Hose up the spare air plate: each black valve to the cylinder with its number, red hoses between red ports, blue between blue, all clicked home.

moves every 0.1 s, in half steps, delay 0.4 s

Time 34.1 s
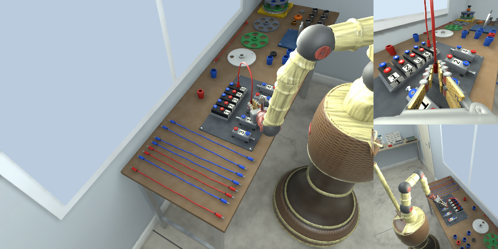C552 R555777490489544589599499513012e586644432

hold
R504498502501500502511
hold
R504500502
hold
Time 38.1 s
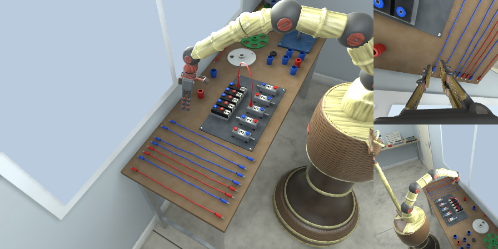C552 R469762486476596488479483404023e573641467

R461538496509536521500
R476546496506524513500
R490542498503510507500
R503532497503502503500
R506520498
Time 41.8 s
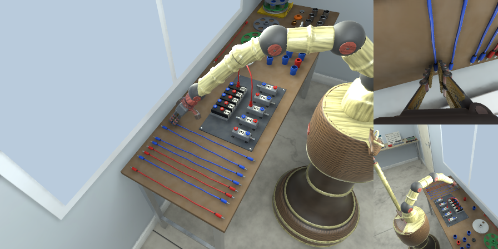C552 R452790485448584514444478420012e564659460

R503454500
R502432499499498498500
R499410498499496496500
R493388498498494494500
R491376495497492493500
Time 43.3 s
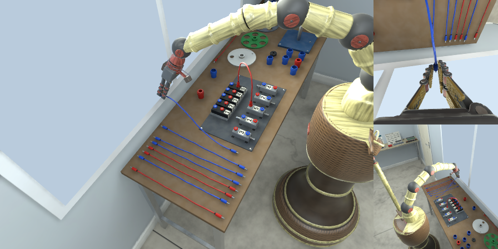C552 R447727482458591503453481414012e575630459

R594546550494468467500
R596570546496470470500
R595576539499472470500
R599574536500472472500
R600570535502470468500
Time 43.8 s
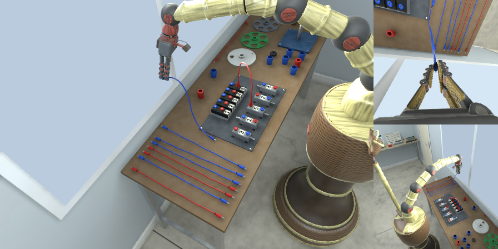C552 R456710487478597492469485406012e573630465

R603568538504468463500
R598564544507464461500
R592556547509462457500
R583546549512460454500
R573538549516460456500
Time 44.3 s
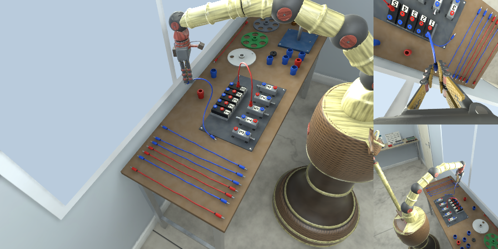C552 R481729497507599488491488401012e573634471

R564532551519460456500
R558528553522460457500
R555532558524462460500
R553538562524466463500
R553546560522474467500
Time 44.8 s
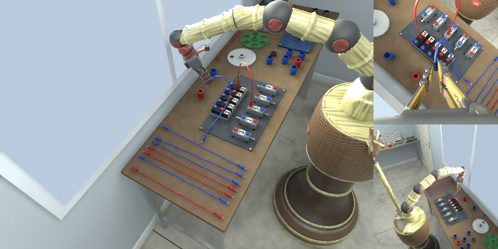C552 R503743509545589504521494403012e567646473

R551548554520482474500
R548546543515490480500
R546542535511494486500
R541538529508498488500
R535532521507498492500
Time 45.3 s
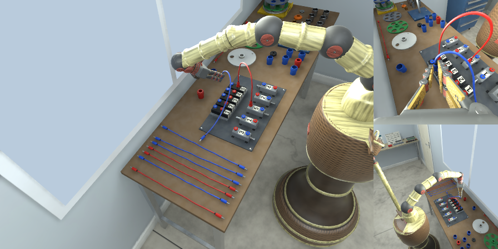C552 R517753524566566536549499413012e561658471

R527524514505500493500
R520514509
R512506506502500499500
R507500502
Re499530498
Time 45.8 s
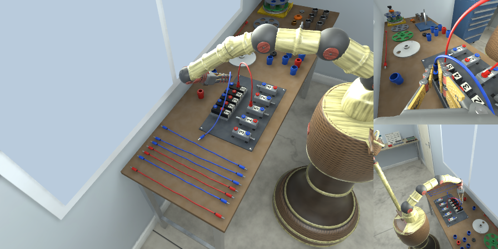C552 R527765532572552545553500415012e560667474

R503496500
hold
hold
hold
hold
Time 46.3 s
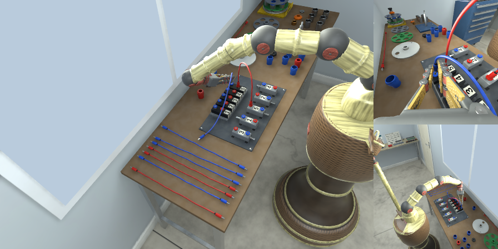C552 R530767533573550546553500415012e560669474

hold
hold
hold
hold
R500506500500500497500
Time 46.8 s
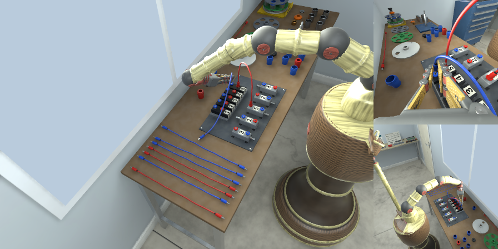C552 R530767534573550546553500415012e560669474

R500514503502500496500
R503516503
R505510503
R508506504
R508506504
R504508502
R503512500
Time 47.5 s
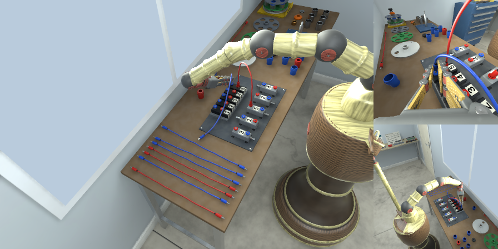C552 R530770534574548546553500415012e559673475

R504514499
R506518498497500503500
R507528499494500502500
R509534498493500503500
R512540498491500505500
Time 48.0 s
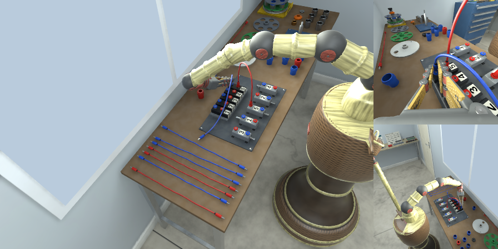C552 R530772534574548547553500415012e559675475

R513542497
R513536497491500505500
R512532498
R509516498495500504500
R504498499500500503500
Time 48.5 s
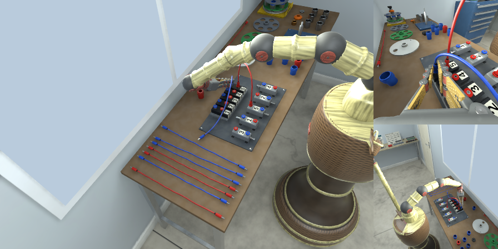C552 R530775534574548546553500415012e558678475

R504494499501500502500
hold
R504492499
hold
hold
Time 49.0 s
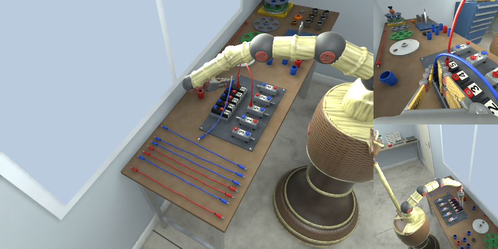C552 R530775534574548547553500415012e559677475

R504496499500502500511
R503500500
R503500500500500500500
hold
R502498499
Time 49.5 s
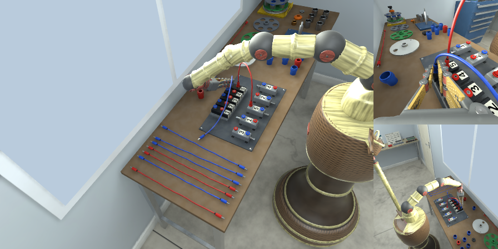C552 R530775534574549547553500415012e559676475

R502496499
R496488495
R487478490
R474468480
R460462470498500501500
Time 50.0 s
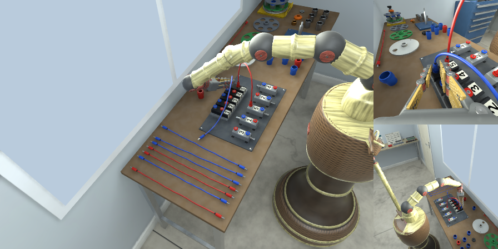C552 R530775534574548546553500415023e559676475

R448456455495500507500
R443456438489500514500
R446466423476498527500
R455478413466498540500
R464486411460498546500
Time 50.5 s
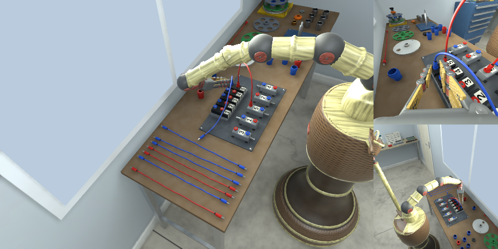C552 R523768529574549546553500415023e557676472

R467490411458500547500
R466492414457500548500
R465490415457502548500
R465490415455502546500
R466492414454504545500
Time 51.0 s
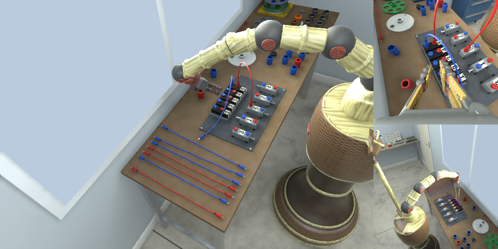C552 R508762505550582528556494417023e563652464

R469496414454504545500
R468500416456504544500
R469506417456506544500
R467512418456508544500
R472524427459508541500
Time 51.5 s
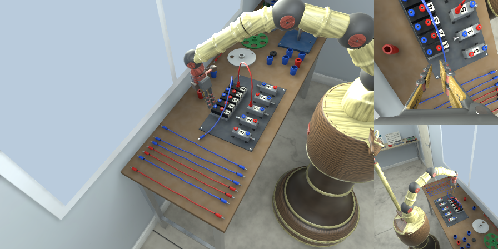C552 R499761485516599496558487420023e573636464

R477536439464506535500
R488544466476504522500
R497544487490502510500
R502534499
R506522501
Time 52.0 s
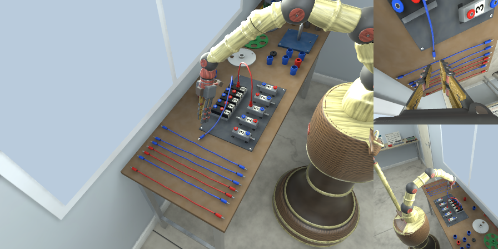C552 R490765463479590461560481422023e581632466

Re497528503
R504500502
hold
hold
R503510500
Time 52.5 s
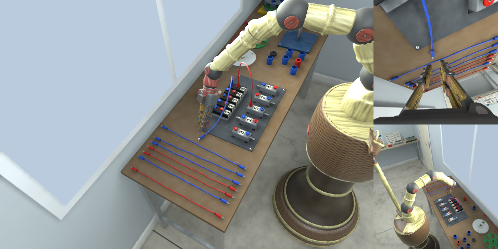C552 R489775460472585455561479423023e579640468

R506526501
R508544501
R508552501
R508548501
R506534501
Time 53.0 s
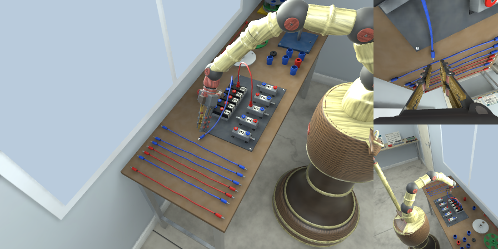C552 R489776460472585455561479423023e579641468

R503520500
R503512500
R503506500
hold
hold
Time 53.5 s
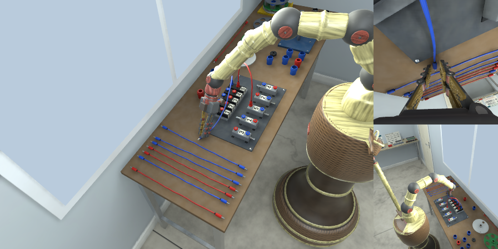C552 R490788460472585455561479423023e576649469

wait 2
R504500499500500500490
R504500499500500500490
R504500499497500500490
hold
R503500503500502500481
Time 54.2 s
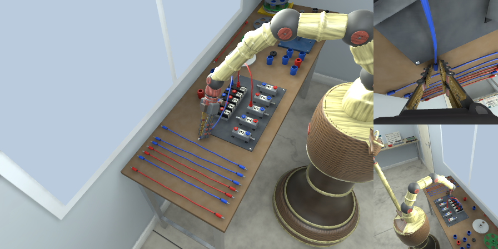C552 R490790460472585455561480423023e575651469

hold
hold
hold
hold
hold
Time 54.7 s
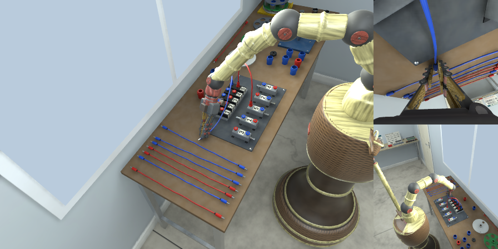C552 R490790459472585455560479423014e575651469

hold
hold
hold
hold
R503496503
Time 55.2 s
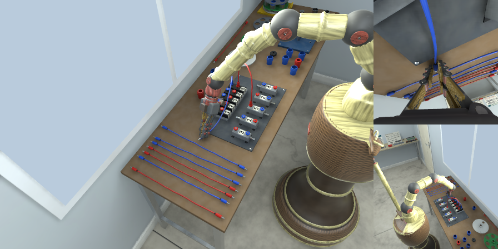C552 R490790460472585455560479423013e575651469

R503486503
R504470502
R506450501500498500500
R514428501503494497500
R525408505505490496500
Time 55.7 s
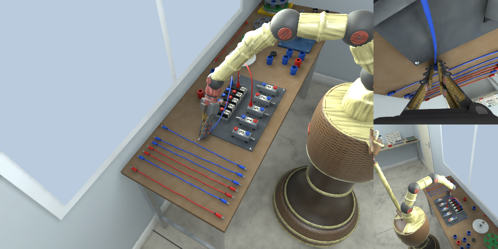C552 R490790460472585455560479423012e575651469

R538392508508484494500
R548382512511478491500
R556378512512474490500
R558376512512474490500
R558378512514474489500
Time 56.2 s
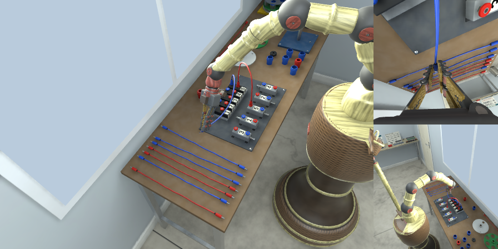C552 R493773460475586456563481425012e580640467

R560378513515472490500
R565382514518468491500
R574388515524464488500
R581404514530460486500
R584424515536456487500
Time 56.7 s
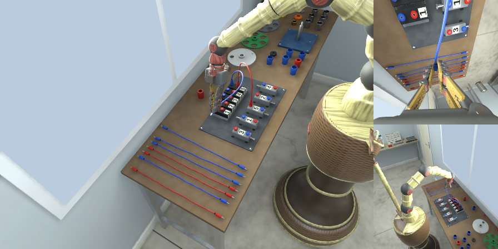C552 R507742463490592463577484438012e595618462

R584450515540454489500
R584474515544454490500
R584494515545456495500
R582508516544456498500
R582522516544456500500
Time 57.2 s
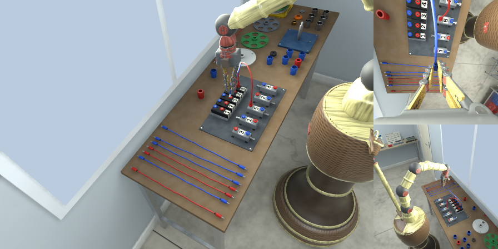C552 R527718466507599488593489465012e612603453

R579538516545458505500
R575552514542462507500
R570564513540464509500
R564574515536468509500
R557582513533470512500
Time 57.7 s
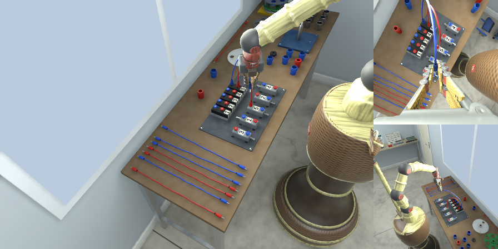C552 R548720469506595530600494501012e630596443

R554586513530474515500
R553588511527474514500
R545584515527476514500
R535578518524482514500
R519568523523488515500
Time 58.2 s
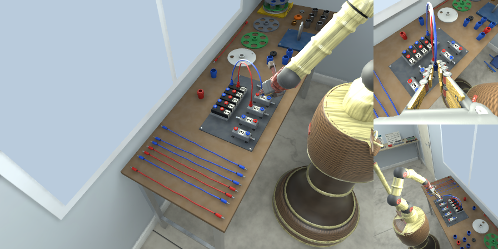C552 R565741473482577561595498531012e640604438

R504558527521492514500
R497548528519494511500
R495536525515496509500e446552490
R496526521511500507500e440536489
R497516515509500505500e450526492
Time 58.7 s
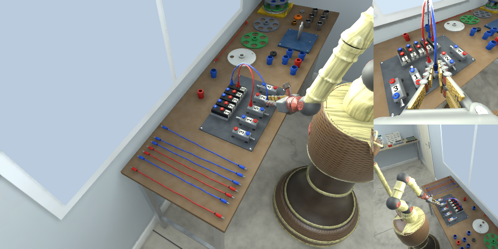C552 R572760477465561571590500544012e636619436

R498508510e471518495
hold
hold
hold
hold
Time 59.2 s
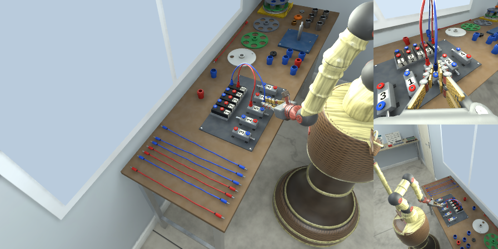C552 R570768482461550577589500545012e623631434

hold
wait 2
R502506496499500498500
R501516494497500497500e477508493
R499518498e467510494
R498512504
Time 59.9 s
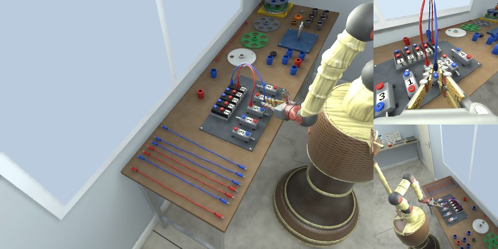C552 R570768482461550577589500546012e621632433

R501508507
R502506506
R503508503
R503510500
R503514500497500500500
